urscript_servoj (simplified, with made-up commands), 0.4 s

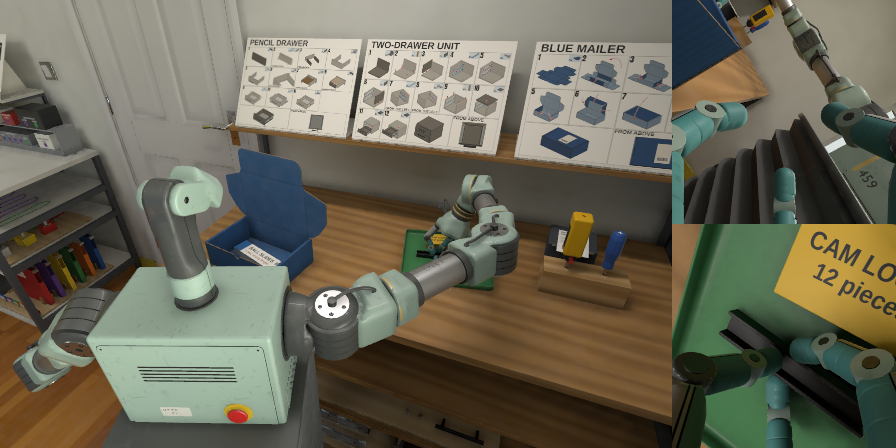R joints 99 65 -104 63 -94 100 -112, 520 -491 19, 8 36 -93, -21 -91 -37, 13, tips 0 -10 142, 16 5 145, -17 5 145. L joints 15 49 -36 130 -54 45 -89, 302 42 80, -5 -98 17, 4 16 99, 60, tips 0 38 146, 33 -19 147, -33 -19 146. Torso joints 204. Base. Camera -441 -265 738, 84 6 -53, 4 -100 -4
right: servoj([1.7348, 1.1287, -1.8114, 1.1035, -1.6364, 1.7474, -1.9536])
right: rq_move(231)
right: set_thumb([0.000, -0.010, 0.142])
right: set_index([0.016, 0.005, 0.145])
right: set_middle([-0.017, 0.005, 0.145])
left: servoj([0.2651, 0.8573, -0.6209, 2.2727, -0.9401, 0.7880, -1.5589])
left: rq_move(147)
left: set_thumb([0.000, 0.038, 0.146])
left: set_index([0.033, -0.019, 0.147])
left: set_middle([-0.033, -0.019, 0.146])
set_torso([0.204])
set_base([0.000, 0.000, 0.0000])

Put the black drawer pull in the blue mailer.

right: servoj([1.8172, 1.1241, -1.8243, 1.0920, -1.6786, 1.8430, -1.9792])
right: rq_move(255)
right: set_index([0.003, 0.002, 0.139])
right: set_middle([-0.005, 0.002, 0.139])
left: rq_move(146)
set_base([0.000, 0.000, 0.0001])
